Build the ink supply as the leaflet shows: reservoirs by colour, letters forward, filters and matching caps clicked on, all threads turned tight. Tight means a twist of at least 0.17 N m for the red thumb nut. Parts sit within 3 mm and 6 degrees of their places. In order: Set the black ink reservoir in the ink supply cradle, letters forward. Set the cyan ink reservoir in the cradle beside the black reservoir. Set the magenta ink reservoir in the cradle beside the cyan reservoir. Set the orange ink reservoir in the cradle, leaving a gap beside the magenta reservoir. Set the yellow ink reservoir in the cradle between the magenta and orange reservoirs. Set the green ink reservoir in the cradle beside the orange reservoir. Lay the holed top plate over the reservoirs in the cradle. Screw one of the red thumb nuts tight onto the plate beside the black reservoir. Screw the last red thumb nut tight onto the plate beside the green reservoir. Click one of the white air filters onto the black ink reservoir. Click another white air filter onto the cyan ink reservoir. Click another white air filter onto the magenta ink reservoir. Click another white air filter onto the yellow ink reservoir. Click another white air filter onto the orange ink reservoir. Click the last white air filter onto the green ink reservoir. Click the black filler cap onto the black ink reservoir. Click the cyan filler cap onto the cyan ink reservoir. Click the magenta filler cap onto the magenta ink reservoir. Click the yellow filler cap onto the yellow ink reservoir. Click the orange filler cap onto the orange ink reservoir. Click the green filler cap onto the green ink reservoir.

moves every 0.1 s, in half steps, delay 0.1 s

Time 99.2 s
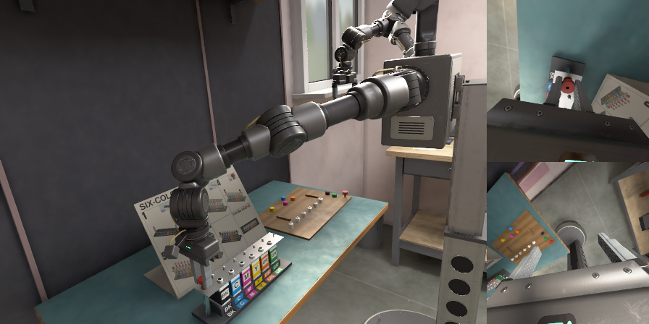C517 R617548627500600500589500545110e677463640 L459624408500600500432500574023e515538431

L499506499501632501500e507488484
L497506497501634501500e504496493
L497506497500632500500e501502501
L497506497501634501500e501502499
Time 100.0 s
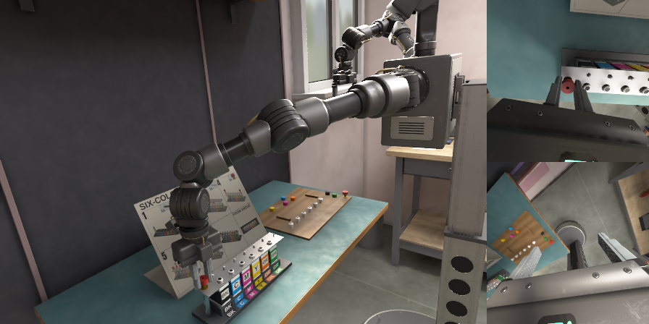C517 R617548627500600500589500545110e677463640 L459625408500600500584500555023e516535428

L497506494500552500500e501502501
L497506494500546500500
L497506494501544501500e501506499
L497506494501550501500
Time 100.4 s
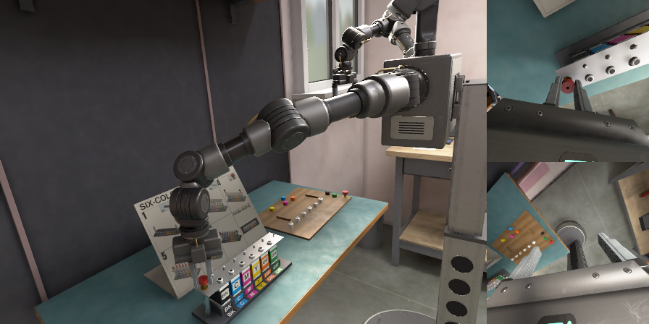C517 R617548627500600500589500545110e677463640 L459625409500600500599500516023e516534428

L496506493500576500500e497504503
L496506493499608501500e500502500
L496506493499628501500e500504500
L494506495499632501500e500502500
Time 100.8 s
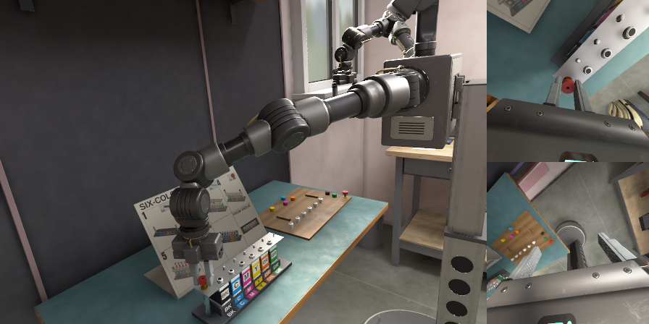C517 R618548627500600500589500545110e677463640 L459625409500600501595500469023e516535428

L494506495500634503500e503504497
L494506495501632501500e500502500
L494506495501634501500e500502500
L493506496501634501500e500500500
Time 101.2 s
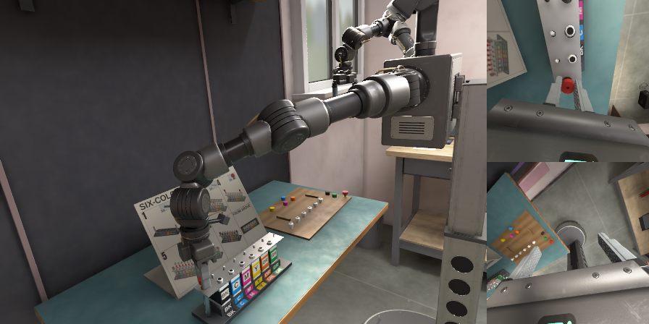C517 R617548627500600500589500545110e677463640 L459625408501600500538500407023e516535428

L493506496501632501500e501502501
L493506496501632501500e500502500
L494506497501632501500e501504499
L494506497501634501500e500502497
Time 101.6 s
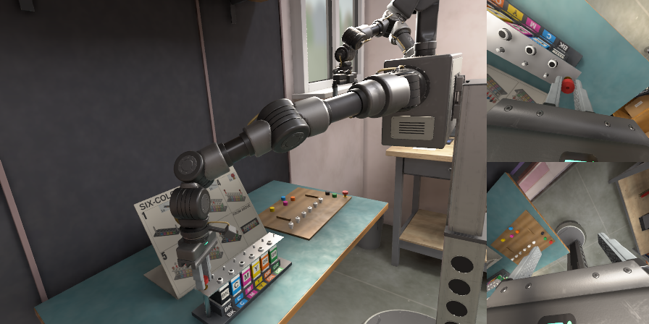C517 R618548627500600500589500545110e677463640 L459625408501600500463500407023e516535428

L494506497501634501500
L494504497501626501500
L496504499501586501500
hold
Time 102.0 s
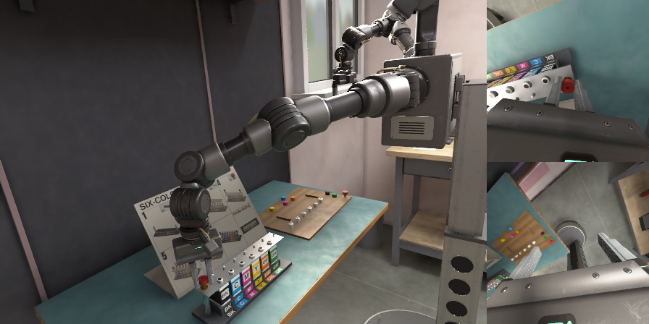C517 R617548627500600500589500545110e677463640 L459625408500600499402500478023e516533427

hold
hold
L499502499500500500500
hold
hold
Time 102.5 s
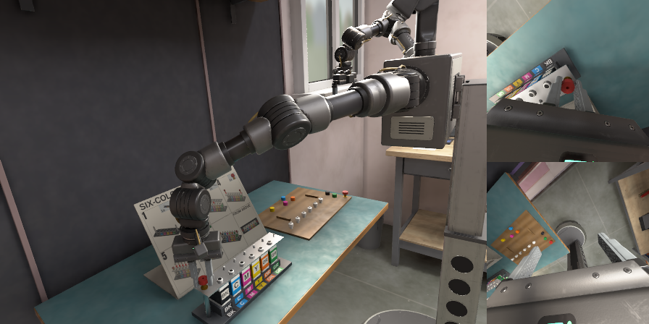C517 R617548626500600500589500545110e677463640 L459625408500600499400500495023e516532426

hold
L500500500
hold
hold
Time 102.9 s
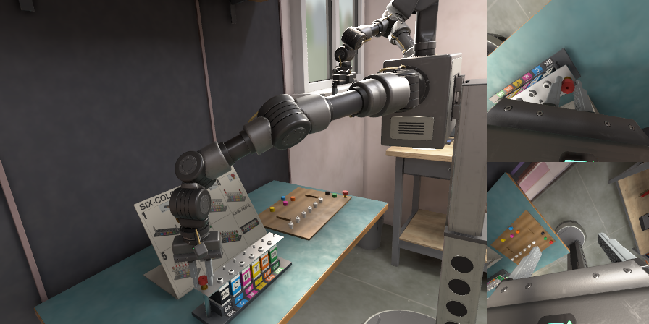C517 R617548626500600500589500545110e677463640 L459625408500600499400500495023e517532426

hold
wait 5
L500500500500500500511
hold
hold
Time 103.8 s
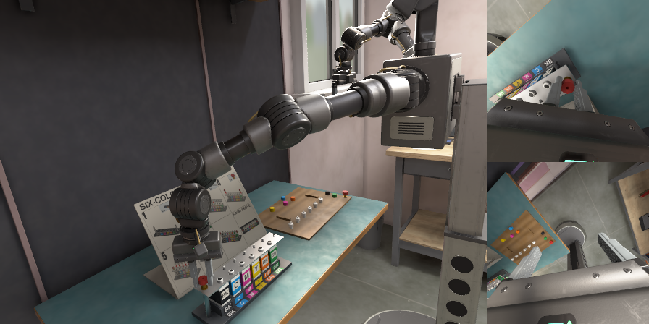C517 R617548626500600500589500545110e677463640 L459625408500600499400500495023e517531426

hold
hold
hold
L500500500500478500500
L497502500503434500500
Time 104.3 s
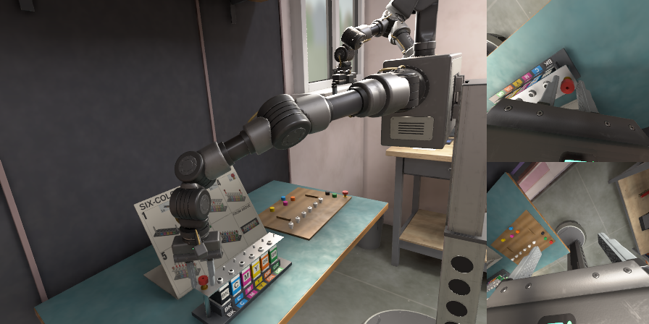C517 R617548626500600500589500545110e677463640 L459625408500600499400500495034e517531426

L496504499501392501500
L497504500500372500500
L499502499500368500500
L500500500500370500500
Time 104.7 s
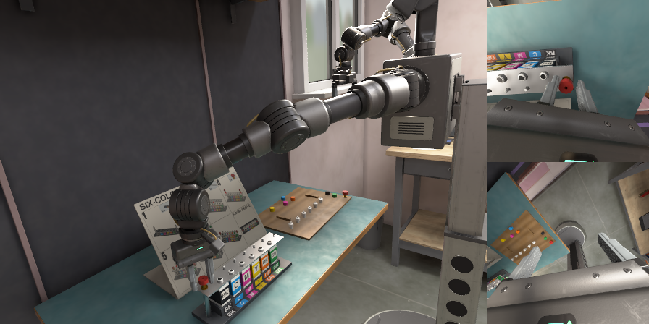C517 R617548626500600500589500545110e677463640 L458625408500600500420500440034e516535428

L501498499500370500500
L503500500500370500500
L501500501501368499500
L500500500501368499500e496510513
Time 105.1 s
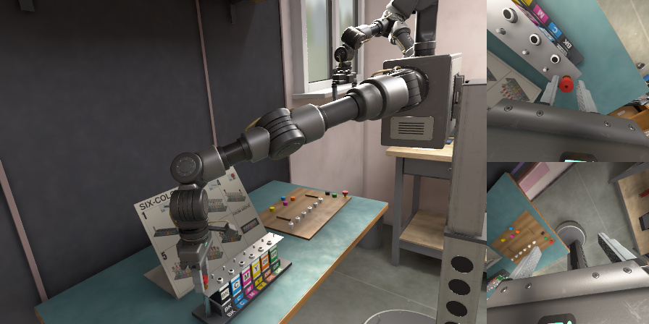C517 R617548626500600500589500545110e677463640 L458625408500600500495500400034e514541434

L500498500499368499500e499502507
L500498500499370499500e500498500
L500500500500368500500e500498497
L500500500500368500500
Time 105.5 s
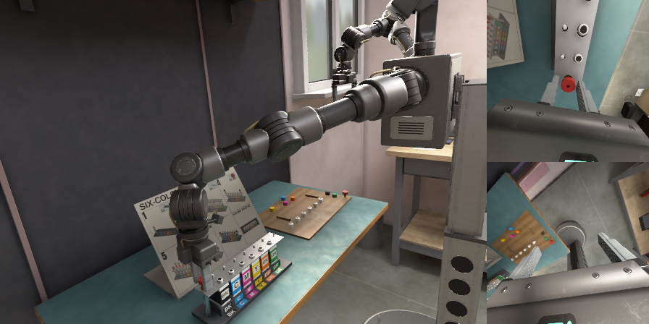C517 R617548626500600500589500545110e677463640 L458625408500600500573500432034e514542436

L501500499500368500500e497500500
L501500501500368500500e503498497
L501498501500368500500
L500498500500370500500e499502504
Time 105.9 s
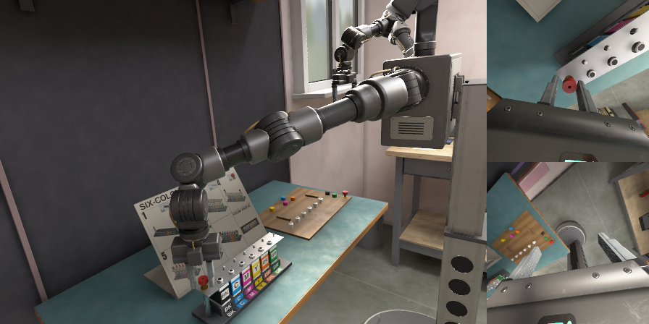C517 R617548626500600500589500545110e677463640 L458625408500600500599500513034e514542436

L500500500501370499500e500498497
L500500500501368499500e500496494
L501500501500368500500e499498499
L500498500500368500500e500500500
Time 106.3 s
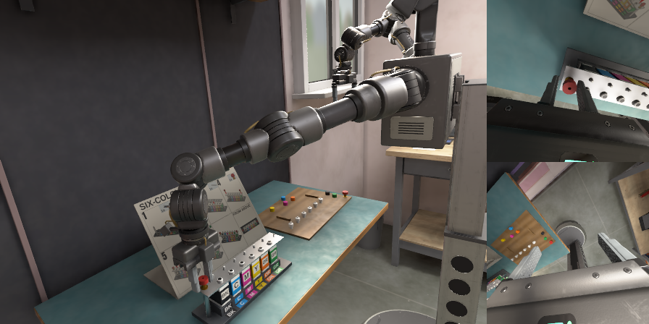C517 R617548626500600500589500545110e677463640 L458625408500600501554499584034e514542436

L500498500500368500500e501496496
L500500500500370500500
L500500500500370500500e500502503
L500500500500370500500
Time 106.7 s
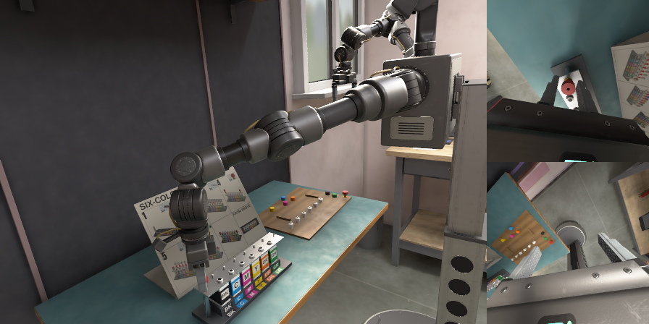C517 R617548626500600500589500545110e677463640 L458625408500600500470500595034e514542436

L500498500500390500480e501496496
L501500501500434500500
hold
hold
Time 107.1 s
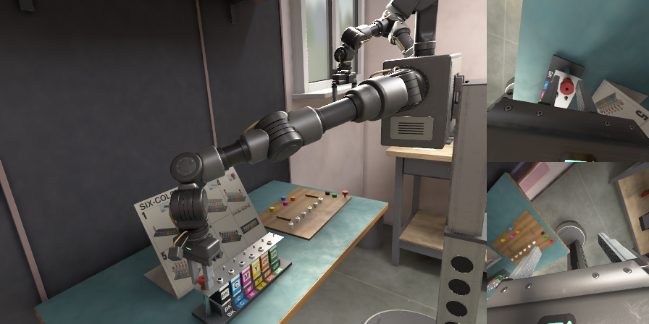C517 R617548626500600500589500545110e677463640 L458625408500600500415500553026e514542436

hold
hold
L499500501500522500500
L499500501500568500500
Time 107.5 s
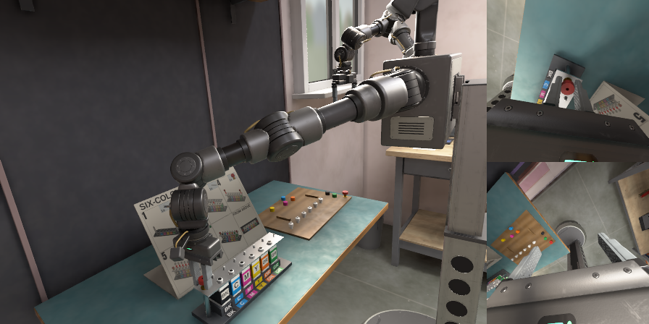C517 R617548626500600500589500545110e677463640 L459625408500600500415500552023e514542436

L499502501500610500500e509472464
L500502500500630500500
L500502500500632500500
L501502499500630500500
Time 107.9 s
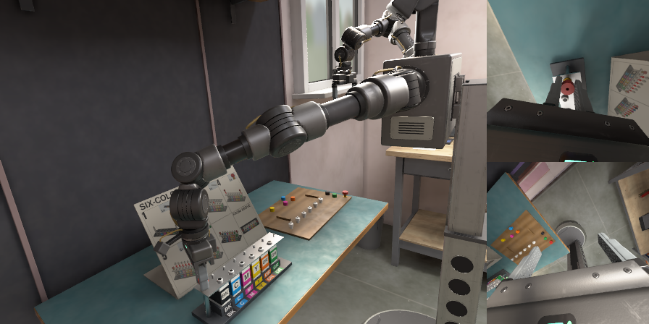C517 R617548626500600500589500545110e677463640 L458625408500600500469500595023e515538431

L501502499500632500500e502490489
L501502496500630500500
L501502496500630500500e499500499
L500502494500630500500e500502503
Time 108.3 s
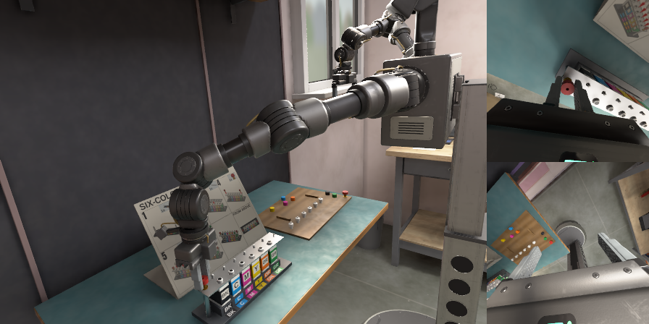C517 R617548627500600500589500545110e677463640 L458625409500600500553500585023e516535428

L500502494500630500500e500504503
L498502493500632500500e500502503
L498502493500618500500e499502501
L497502492500586500500
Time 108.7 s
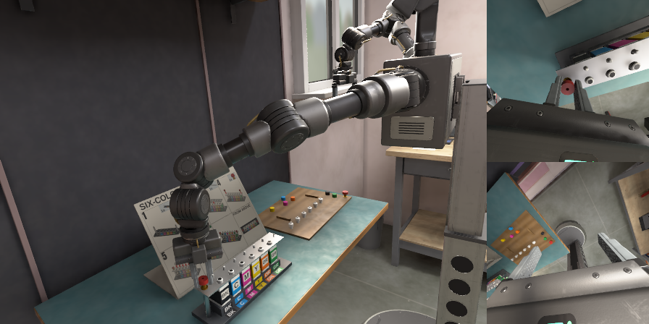C517 R617548627500600500589500545110e677463640 L459625409500600501597500525023e516535428

L495502490499558501500e500502500
L495502490499546501500e500502500
L495502490499544501500e500506503
L495502490499542501500
